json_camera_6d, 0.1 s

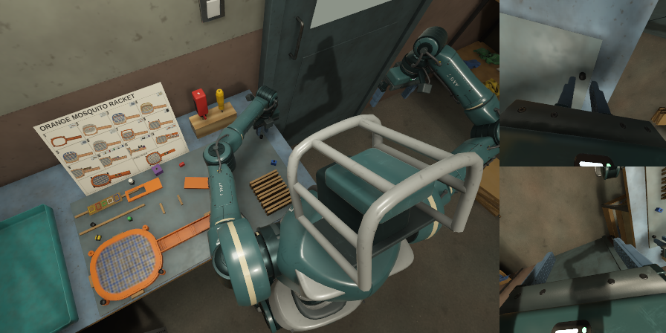R 454 -221 876, -3 45 89, -95 27 -17, 110. L 52 -148 1122, -3 45 89, 88 -41 24, 28. Base. Camera 989, 3 -46 -89
{"right": {"position": [0.454, -0.221, 0.876], "rotation": [0.319, 0.849, -0.422, -0.947, 0.270, -0.173], "gripper": 0.110}, "left": {"position": [0.052, -0.148, 1.122], "rotation": [-0.479, -0.790, 0.384, 0.877, -0.414, 0.243], "gripper": 0.028}, "base": [0.000, 0.000, 0.000]}

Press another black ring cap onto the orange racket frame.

{"right": {"position": [0.455, -0.221, 0.876], "rotation": [0.319, 0.849, -0.422, -0.947, 0.270, -0.173], "gripper": 0.110}, "left": {"position": [0.051, -0.148, 1.123], "rotation": [-0.478, -0.791, 0.383, 0.878, -0.414, 0.241], "gripper": 0.028}, "base": [0.000, 0.000, 0.000]}
